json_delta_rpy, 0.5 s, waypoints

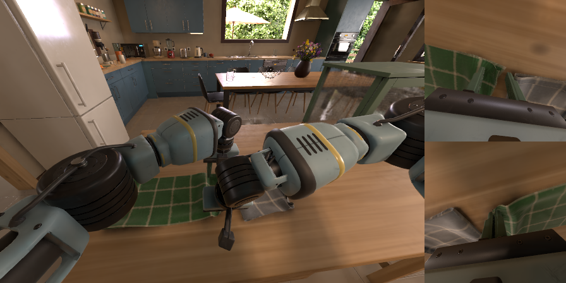R 459 -67 818, 32 7 -94, 2 100 8, 2. L 586 -79 823, 0 10 -100, -3 -99 -10, 46. Base. Head -8 35. Camera 234 -13 1215, 81 -11 -57, -14 -99 0

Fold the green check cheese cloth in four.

{"right": {"position": {"x": -0.7, "y": -0.4, "z": -4.0}, "rotation": {"roll": -0.1, "pitch": 0.4, "yaw": 0.0}, "grip": 0.04}, "left": {"position": {"x": -5.3, "y": -0.1, "z": -3.1}}, "base": {"forward": 0.0, "left": 0.1, "turn_left": 0.0}, "head": {"pan": 0.0, "tilt": 0.1}}
